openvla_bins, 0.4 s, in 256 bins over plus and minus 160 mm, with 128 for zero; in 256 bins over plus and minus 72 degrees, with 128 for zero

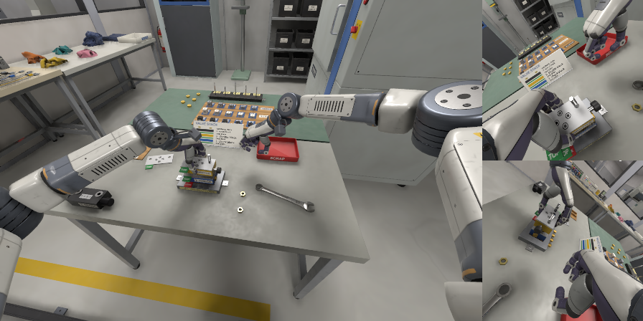R 50 -29 675, 0 74 68, -95 -21 23, 16, tips 17 25 107, 17 69 108, 6 44 74, -10 40 66, -22 39 60. L -150 15 634, 15 79 59, -23 61 -76, 50, tips 15 -16 125, 21 -81 125, 4 -81 125, -13 -79 121, -28 -77 109. Base. Head -2 43. Camera 533, 0 -73 -68

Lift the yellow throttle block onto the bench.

128 128 128 128 128 128 44 128 128 128 128 128 128 128 128 128 128 128 128 128 128 128 127 111 113 128 128 128 95 127 133 130 128 125 130 128 126 129 128 128 128 128 128 128 128 128 128 128 128
